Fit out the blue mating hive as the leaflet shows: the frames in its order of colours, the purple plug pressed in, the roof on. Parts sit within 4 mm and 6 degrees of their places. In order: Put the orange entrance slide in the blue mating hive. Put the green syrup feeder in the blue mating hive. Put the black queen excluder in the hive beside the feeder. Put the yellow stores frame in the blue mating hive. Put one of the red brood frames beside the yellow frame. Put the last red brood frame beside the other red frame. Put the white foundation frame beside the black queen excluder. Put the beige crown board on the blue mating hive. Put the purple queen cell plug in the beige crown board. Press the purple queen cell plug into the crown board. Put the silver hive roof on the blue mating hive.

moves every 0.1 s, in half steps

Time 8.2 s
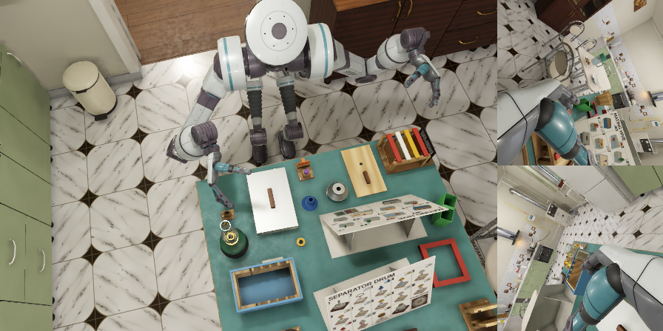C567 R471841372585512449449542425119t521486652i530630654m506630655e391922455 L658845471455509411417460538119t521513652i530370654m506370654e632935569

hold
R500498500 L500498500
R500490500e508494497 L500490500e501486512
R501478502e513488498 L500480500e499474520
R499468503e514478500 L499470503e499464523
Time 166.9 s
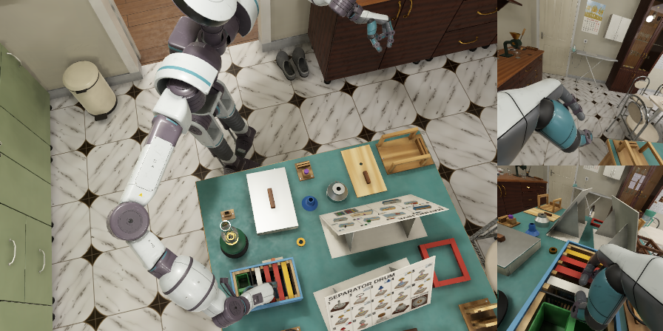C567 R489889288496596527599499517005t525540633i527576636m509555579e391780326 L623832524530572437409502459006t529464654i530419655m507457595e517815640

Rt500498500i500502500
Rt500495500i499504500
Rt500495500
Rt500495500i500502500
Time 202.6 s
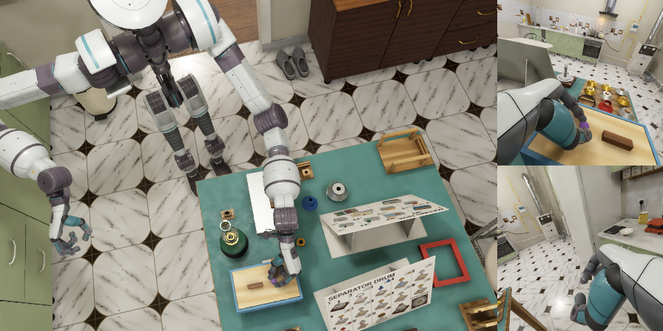C567 R334832319556571457440499420011t524536633i526581636m509554593e232783441 L502881293453576456433502575000t529461654i530426656m507457595e503853452

hold
hold
Lt506515500i500490501
Lt510516498i500491500
Lt512517498
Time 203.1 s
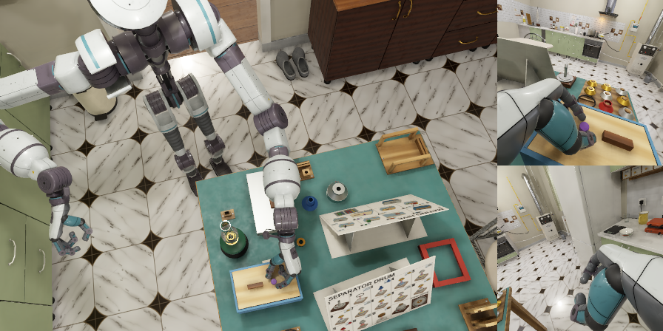C567 R334832319556571457440499420011t524536633i526581636m509554593e232783441 L502881293453576456433502574015t536473653i530418657m507457595e503853452

Lt501506499i500494499
Lt494496501i500497499
Lt491493501
Lt494493501
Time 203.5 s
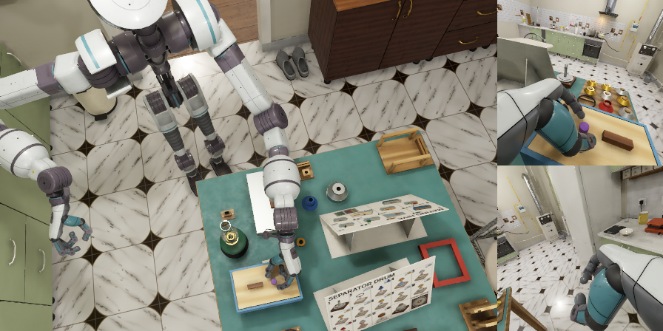C567 R334832319556571457440499420011t524536633i526581636m509554593e232783441 L502881293453576456433502575016t532472654i530415656m507457595e503853452

Li499500499
hold
hold
L498490501501500497500
L500482500499500496500
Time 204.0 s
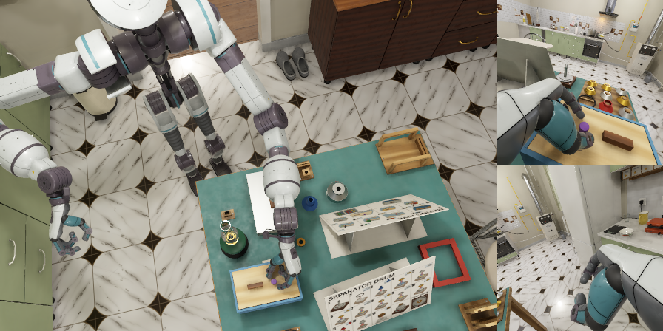C567 R334832319556571457440499420011t524536633i526581636m509554593e232783441 L502880293453577456433502574013t530469654i529415655m507457595e503853452

L507476493
L515482487501500497500
L523490480
L524504479499500498500
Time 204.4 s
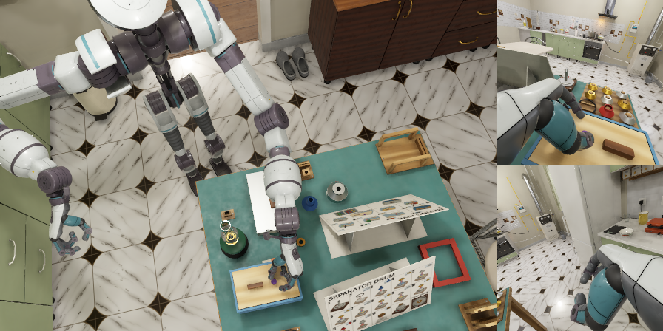C567 R334832319556571457440499420011t524536633i526581636m509554593e232783441 L505876291455578456433504574013t530469654i529415655m507457595e504850449

L517514486
L508516494
L503520501t499499500
L500528500t496498499
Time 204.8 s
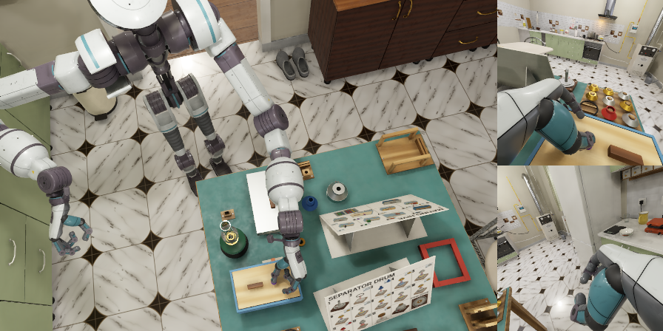C567 R334832319556571457440499420011t524536633i526581636m509554593e232783441 L507878289455577455434504575013t532470654i529415655m507457595e503849448

L499532498t493497499
L501534497t489497499
L501534497t488497499
Lt487498500
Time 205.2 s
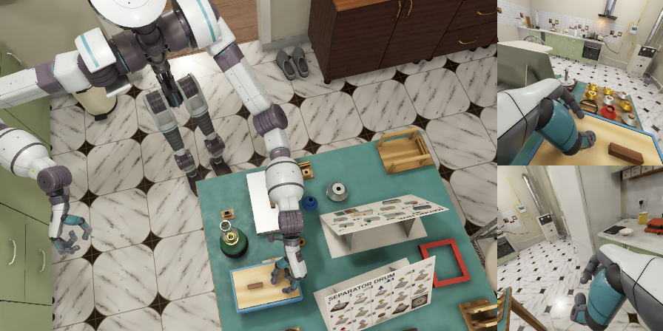C567 R333832320556571457440499420011t524536633i526581636m509554593e232783440 L507879290453576455434504575012t535468653i529415655m507457595e503849448

Lt486499501
L501530494t484500502
Lt483502503
L499526496t482503502
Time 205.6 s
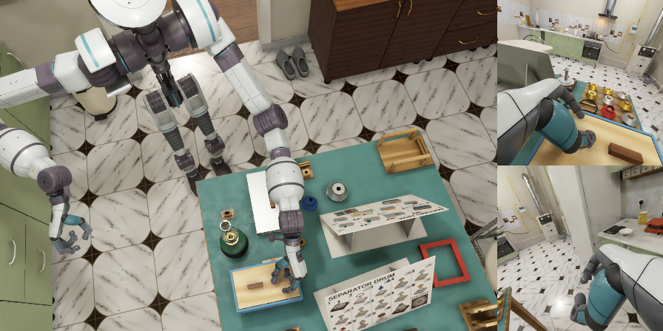C567 R333832320556571457440499420011t524536633i526581636m509554593e232783440 L507879290453576455434503575012t534468654i529415655m507457595e503849448

L499518496t482504501
L497508495t482505500
L494496499t483507498
L487492509t487508497
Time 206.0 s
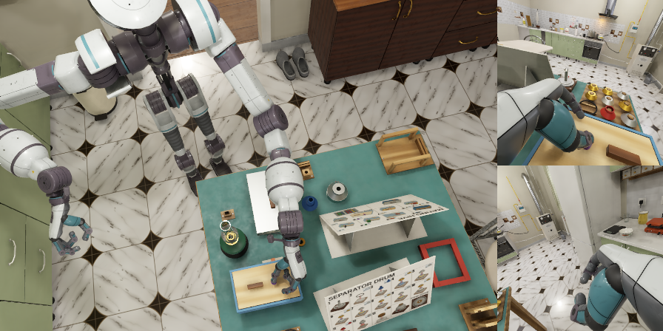C567 R333832319556571457440499420011t524536633i526581636m509554593e232783441 L506877289454577456433503575012t528468655i529415655m507457595e503850447

L479496522t493508497
L475504524t501505498e505518525
L481508518t508497500
L488520511t508494502
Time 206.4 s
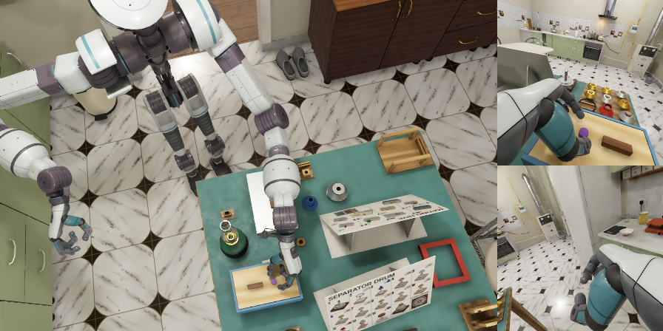C567 R334831319556571457440499420011t524536633i526581636m509554593e232783441 L503877293455577455433505574018t524475652i529415655m507457595e504853452

L493526504
L497522499t503497501
hold
Lt501499500
